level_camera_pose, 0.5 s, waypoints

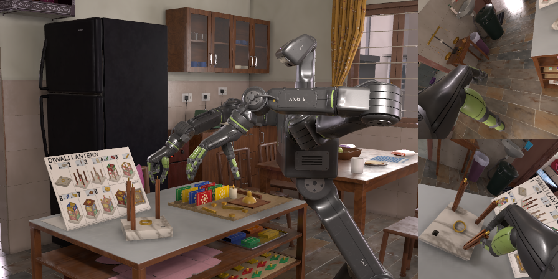R -199 391 1825, -3 99 -11, -96 -6 -27, 4, tips 15 33 124, 16 58 125, 7 45 63, -10 43 56, -22 42 51. L 15 249 1233, 0 100 0, 100 1 -4, 96, tips 15 12 123, 21 -106 124, 4 -106 125, -13 -107 122, -28 -104 102. Base. Camera 574, 0 12 99, 100 -1 0
R450598706497599489404494473004t500500500i500500500m500500500r500500500l500500500 L504562558500600500600501496096t500500500i500500500m500500500r500500500l500500500 B500500500

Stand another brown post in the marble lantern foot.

R450597706497599489404494473009t500495500i500505501m500499501
